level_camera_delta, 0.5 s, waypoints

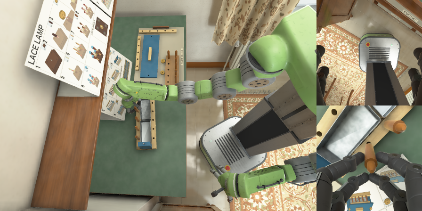R -234 1099 391, 0 100 -1, -68 -1 -74, 14, tips 18 -13 146, 18 17 146, -18 6 147, -18 -8 147. L 224 1038 -26, 0 100 0, -46 0 89, 126, tips 18 74 147, 18 -74 147, -18 -74 147, -18 74 147. Base. Camera 1213, -8 94 33, 100 8 0

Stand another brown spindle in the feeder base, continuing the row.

R501522501499500501497t500501499i500498499m500498500r500503499 L500499500500500500500 B500501500
